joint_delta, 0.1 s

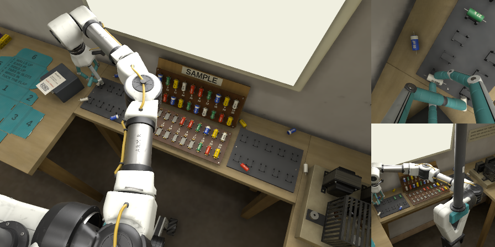R joints 95 -8 -82 49 -103 92 66, 635 197 35, 10 -1 -100, -98 16 -10, 38, tips 0 53 154, 8 4 199, -13 6 200. Torso joints 247. Base. Camera 95 -335 873, 45 13 -88, 24 -97 -2

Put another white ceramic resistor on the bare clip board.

R508576507618514525540498t500500500i504505502m510498497 B500500500
